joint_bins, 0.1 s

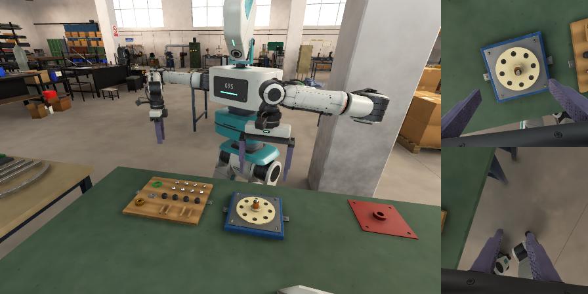R joints 99 65 -101 125 92 -85 105, 364 -267 103, 1 0 -100, -71 -71 -1, 44. L joints 99 77 -88 122 -82 99 -109, 358 340 168, 0 0 -100, 43 -91 0, 128. Torso joints 370. Base. Camera 880 638 539, -66 -62 -43, -69 73 1

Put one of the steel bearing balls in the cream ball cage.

129 129 128 130 128 128 129 88 129 130 128 130 128 128 129 255 128 129 128 129
